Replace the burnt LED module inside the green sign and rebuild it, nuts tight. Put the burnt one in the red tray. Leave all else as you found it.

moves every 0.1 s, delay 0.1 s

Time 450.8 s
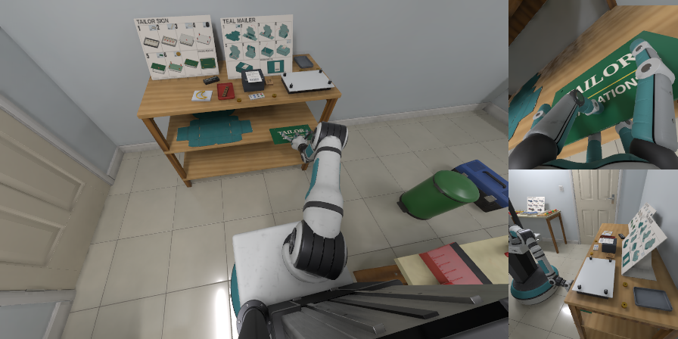C555 R569707467485527595505596473032t500514627i586472646m514526656r488525655l414473646e564603357 E489555

Rm500493499
R499500499499500500500t500517472m500491499r500494500
Rt500516474
hold
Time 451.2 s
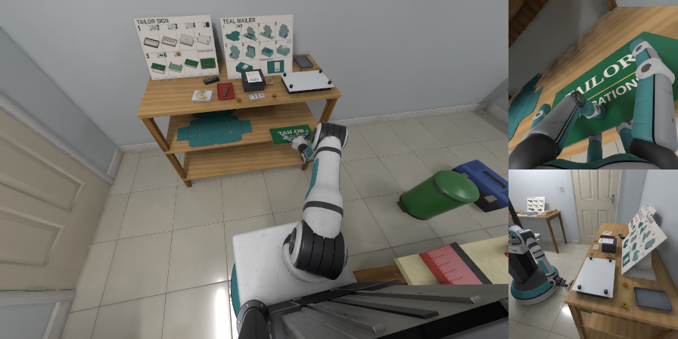C555 R569706467485526595504597474042t500516625i586472646m515529657r484534657l414473646e564603357 E489555

R500500499r504487498
Rm498491499r506485498
Rr506486498
Rm496488498r503490499
R500500498500500500500m493484497r505489498
R500500498502500500500m492485497r506487498
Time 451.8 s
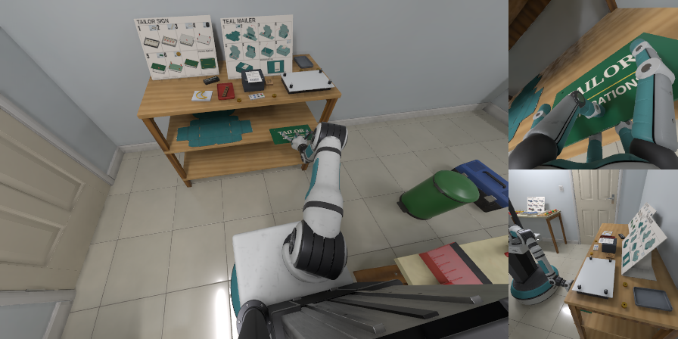C555 R569706468485525596504597475043t500516625i586472646m517531657r484533657l414473646e564603357 E489555

R500499497504499501500
R500497497505499501500
R500496497506500501500
R500493497506500501500
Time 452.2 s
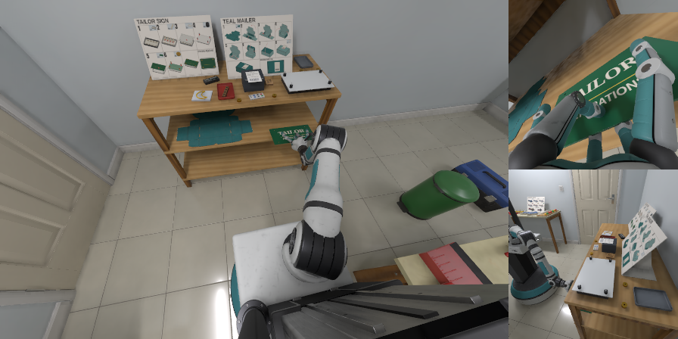C555 R569705467484518597503598482040t500517624i586472646m515529657r485532657l414473646e565606357 E489555

R501493494505500501500
R502492492
R502493491502500500500
R501493491
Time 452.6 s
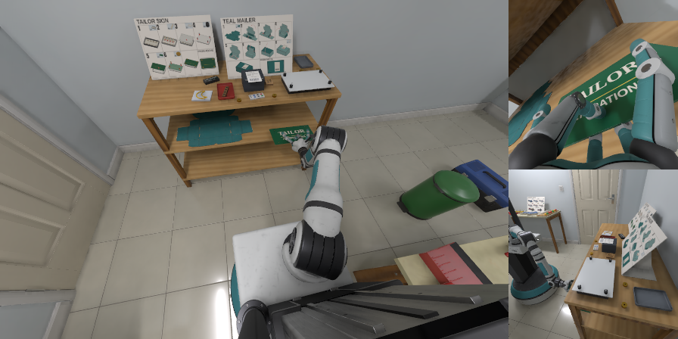C555 R570703464484511598502599489043t500518623i586472646m514532657r486532657l414473646e566606356 E489555

hold
hold
R500499499
hold
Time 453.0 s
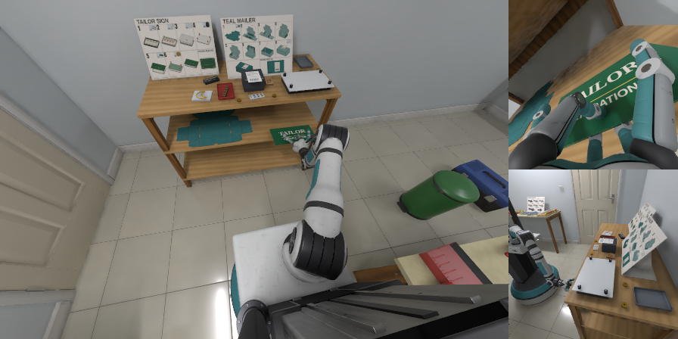C555 R570702462484510598502599490043t500518623i586472646m514532657r486532657l414473646e566604356 E489555

R500498499501500500500
hold
hold
hold
R500498495
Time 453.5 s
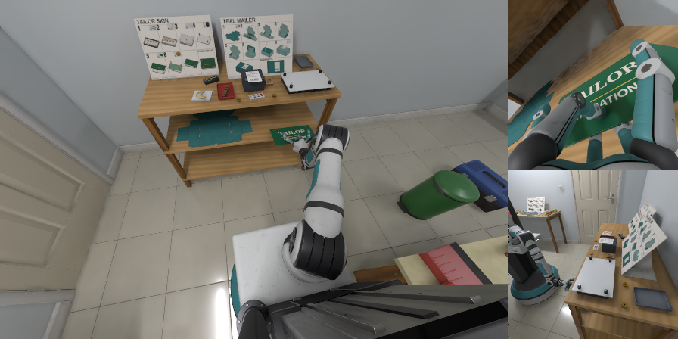C555 R570702462484510598502600490043t500518623i586472646m514532657r486532657l414473646e566605356 E489555

R502498489
R504497479501500500500
R505497470
R507496464
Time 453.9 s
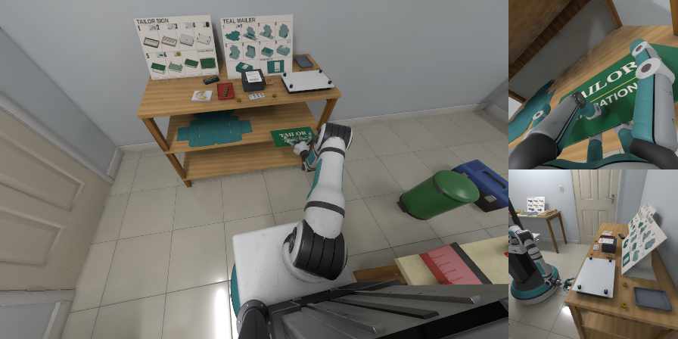C555 R571702455484510598502600490043t500518623i586472646m514532657r486532657l414473646e567603356 E489555

R507495462502500500500
R508489464
R508482468
R508473476
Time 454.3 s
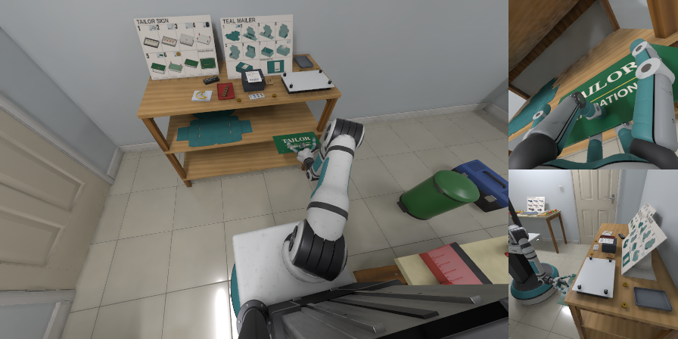C555 R574698440485509598502600492043t500518623i586472646m514532657r486532657l414473646e572596352 E489555

R507467483502499500500
R507461492
R507456498
R508449501
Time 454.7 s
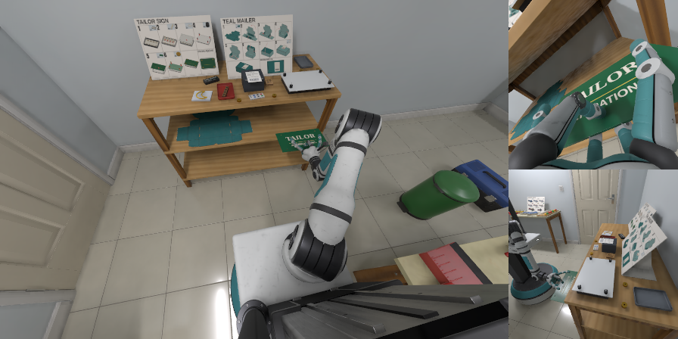C555 R577684434484508598502600493043t500518623i586472646m514532657r486532657l414473646e575583347 E489555

R508443501502500500500
R508439501
R508438501
R509438501502500500500
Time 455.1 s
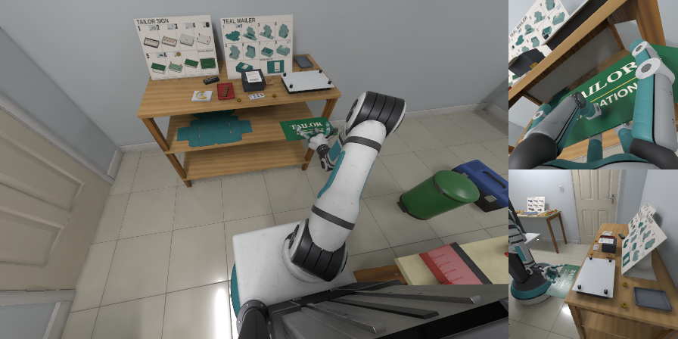C555 R581656435484506599502600494043t500518623i586472646m514532657r486532657l414473646e571560334 E489555

R509439501
R509439501
R508439501502499500500
R507445501
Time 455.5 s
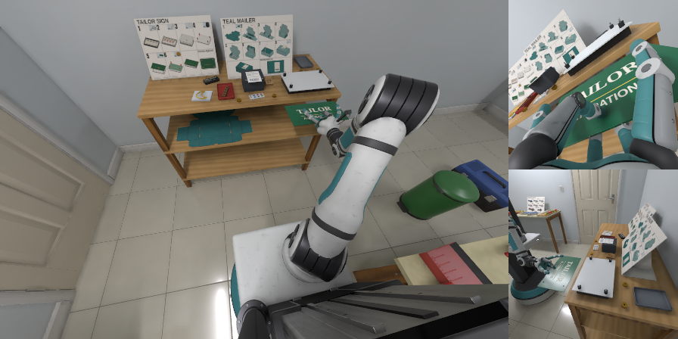C555 R585630436484505599502600496043t500518623i586472646m514532657r486532657l414473646e566546321 E489555

R507452502
R505457506502500500500
R503461511
R501468520
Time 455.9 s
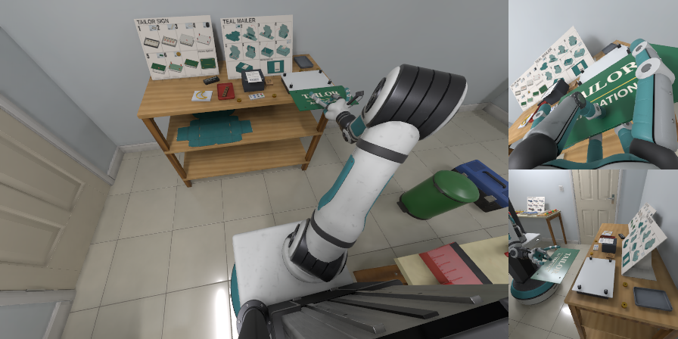C555 R587613438483503599502600497043t500518623i586472646m514532657r486532657l414473646e562540314 E489555

R499474528
R496485534
R494492538
R493497544501501500500
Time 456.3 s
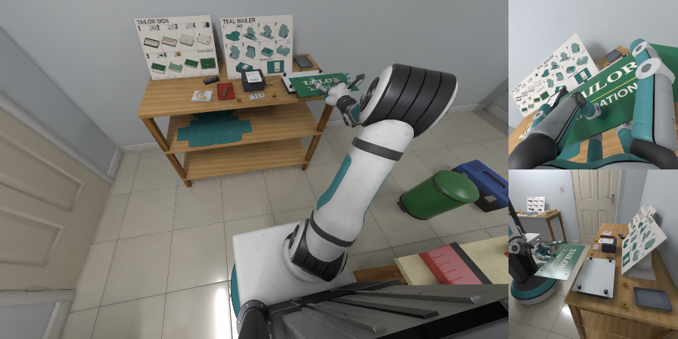C555 R586605453483503599502600497043t500518623i586472646m514532657r486532657l414473646e561542318 E489555

R492499549
R490500552501500500500
R491500553
R491500553
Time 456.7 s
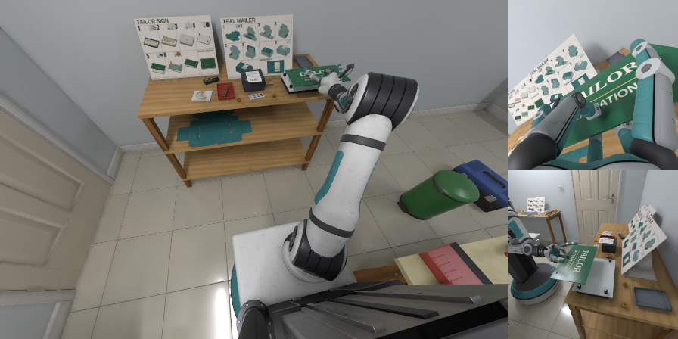C555 R583605473483503599502600498043t500518623i586472646m514532657r486532657l414473646e561549328 E489555

R491500550
R492499542
R493499534502501500500
R496499522
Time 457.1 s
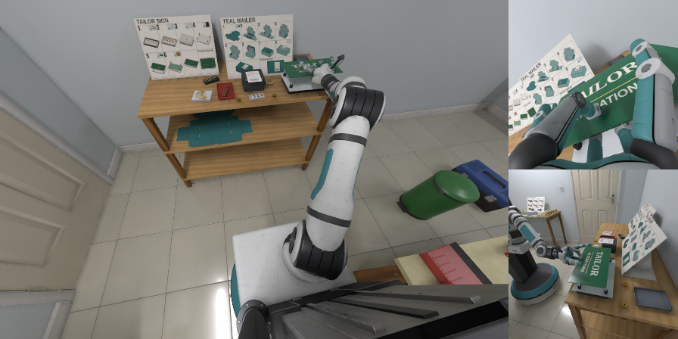C555 R580605493483503599502600498043t500518623i586472646m514532657r486532657l414473646e561563340 E489555

R497499513
R499498505
hold
hold
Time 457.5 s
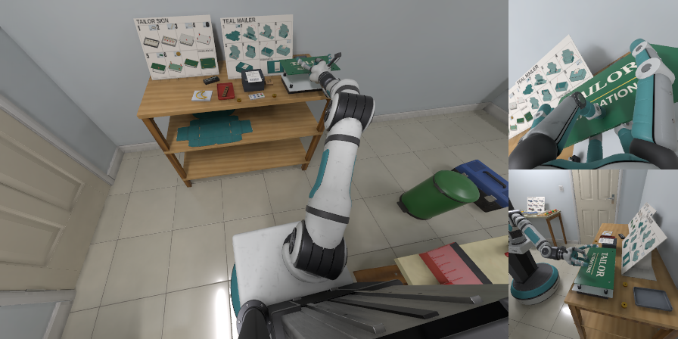C555 R579605499484502599502600499043t500518623i586472646m514532657r486532657l414473646e561569345 E489555

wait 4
R500502498500500500500
R500507497
R501514494
R501519493
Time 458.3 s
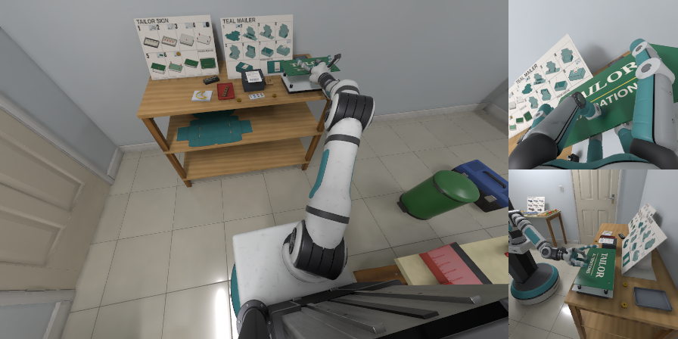C555 R579607498484502599502600498043t500518623i586472646m514532657r486532657l414473646e561570345 E489555

R501519494500500500500
R500516496
R500509497
R500504498
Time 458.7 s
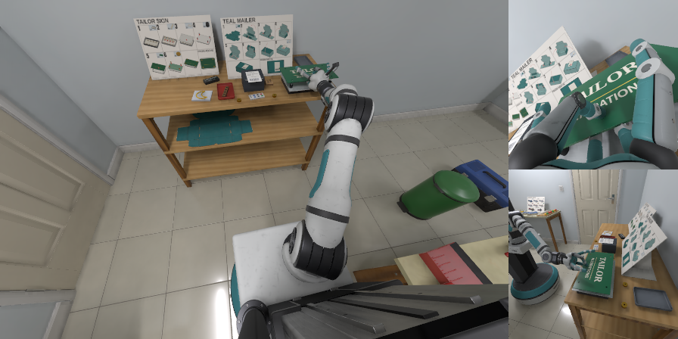C555 R580616496484502599502600498043t500518623i586472646m514532657r486532657l414473646e562571346 E489555

R500501499
R500500500
R499499500
hold
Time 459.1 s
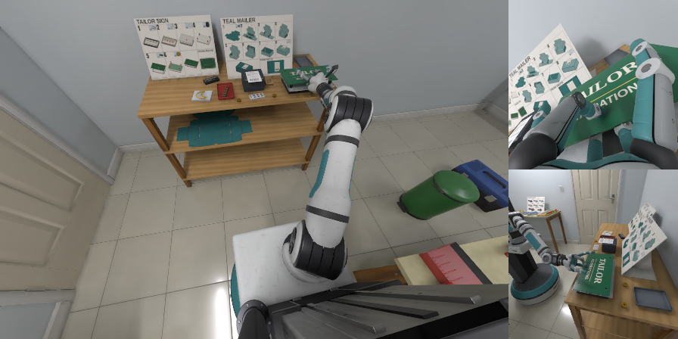C555 R580617496484502599502600498043t500518623i586472646m514532657r486532657l414473646e562572346 E489555

R498498499
R499498498
hold
R501499497
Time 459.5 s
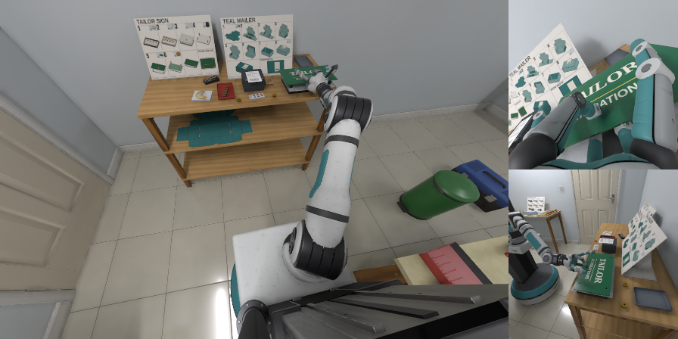C555 R579617496484502599502600498043t500518623i586472646m514532657r486532657l414473646e562572346 E489555

R501499498
R501499499
R501499500
R501499500
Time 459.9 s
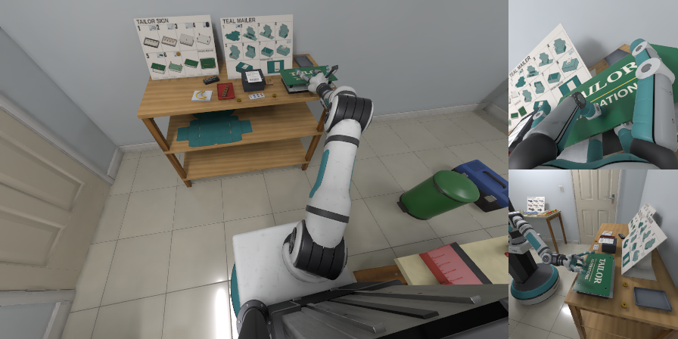C555 R580618496484502599502600498043t500518623i586472646m514532657r486532657l414473646e562572346 E489555

R500499500
R499499500500500499500
R498499500
R497499499500500500500
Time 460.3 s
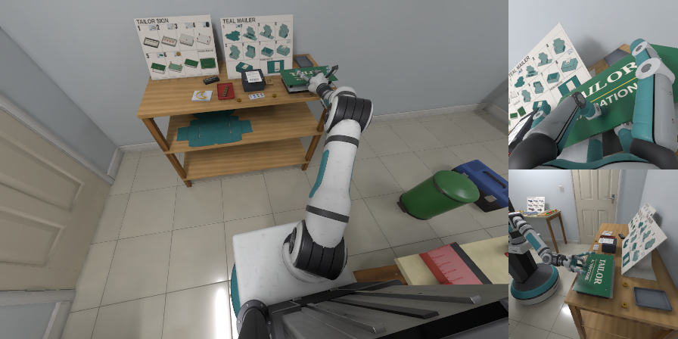C555 R580618496484503599503600498043t500518623i586472646m514532657r486532657l414473646e562572346 E489555

hold
R499498498500500500500
R500499497
R500499497500500500500
